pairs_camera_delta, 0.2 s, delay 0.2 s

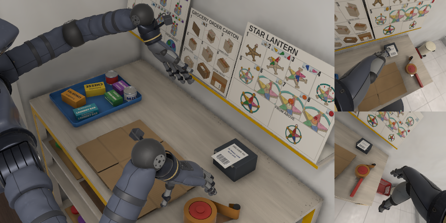R 44 206 1076, 0 78 62, 88 -30 38, 96, tips 15 -12 123, 21 106 124, 4 106 125, -13 107 122, -28 104 102. L 2 -89 1355, -6 100 -6, -76 -8 -65, 28, tips 56 -104 74, 26 -141 100, 4 -153 102, -17 -142 101, -39 -120 89. Base. Camera 1993, 0 -78 -62

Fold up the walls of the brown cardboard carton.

R: position x=+0 y=+0 z=+0 thumb thumb_x=+0 thumb_y=+0 thumb_z=+0 | L: position x=-5 y=+12 z=+31 rotation rx=-30.0 ry=-15.5 rz=+1.6 grip=+1 thumb thumb_x=+0 thumb_y=+0 thumb_z=+0 index index_x=+0 index_y=-3 index_z=-4 middle middle_x=+0 middle_y=+0 middle_z=+0 ring ring_x=+0 ring_y=-3 ring_z=-5 little little_x=-1 little_y=-3 little_z=-4 | base forward=+0 left=+0 turn_left=+0.0
